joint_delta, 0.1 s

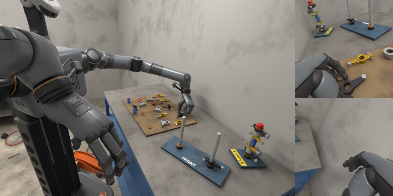R joints 58 88 -32 105 -98 79 -146, 548 -258 331, 0 0 -100, 100 0 0, 96, tips 17 -13 122, 29 106 123, 6 107 125, -18 107 121. L joints 41 71 -45 55 121 -68 -46, 568 490 29, -23 -25 -94, -85 52 7, 22, tips 17 -20 123, 26 -72 124, 6 -44 75, -13 -40 66. Torso joints 688. Base. Camera 743 -440 586, -38 81 -44, 90 44 3

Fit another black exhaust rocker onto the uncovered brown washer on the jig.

R500500500500500500500500 L501500500500500500501497t500496500i500502501m500500500r500500500
